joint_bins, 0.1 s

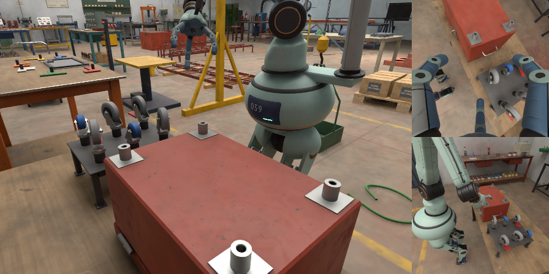R joints 53 6 138 57 59 -41, 289 -122 415, 44 50 -75, 62 -77 -15, 125, tips 0 -71 147, 61 35 147, -61 35 147. Torso joints 287. Base. Camera 809 569 523, -58 -70 -42, -77 64 -1

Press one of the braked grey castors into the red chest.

122 129 124 120 119 129 195 128 129 128 125 126 128 131 126 128 128 128 128 128
